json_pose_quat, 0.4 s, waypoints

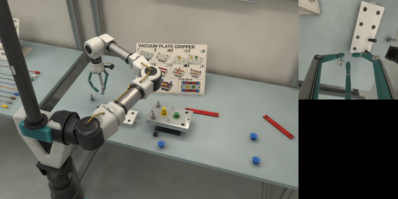R 514 -4 121, -2 0 -100, -95 30 1, 29, tips 0 -21 199, 18 11 199, -18 10 200. Base. Camera -611 -688 1246, 69 24 -68, 31 -95 -2
{"arm": {"position": [0.514, -0.004, 0.121], "rotation": [0.007, 0.592, -0.806, -0.004], "gripper": 0.029, "thumb": [0.000, -0.021, 0.199], "index": [0.018, 0.011, 0.199], "middle": [-0.018, 0.010, 0.200]}, "base": [0.000, 0.000, 0.000]}

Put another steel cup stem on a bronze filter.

{"arm": {"position": [0.538, 0.092, 0.081], "rotation": [-0.001, 0.603, -0.797, -0.001], "gripper": 0.030, "thumb": [0.000, -0.021, 0.200], "index": [0.018, 0.011, 0.200]}}
